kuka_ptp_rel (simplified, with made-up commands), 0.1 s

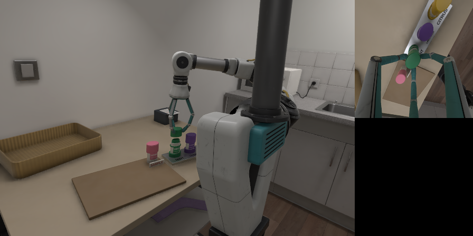R joints 123 64 -106 112 -76 94 62, 450 -259 140, 0 0 -100, -96 26 0, 40, tips 0 -26 199, 22 13 199, -24 13 199. Torso joints 284. Camera -140 418 497, 62 -71 -32, -74 -67 6

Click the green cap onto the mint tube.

PTP_REL {A1 -0.35, A2 0.07, A3 -0.13, A4 0.30, A5 -0.30, A6 -0.41, A7 0.19}
GRIP(24.6)
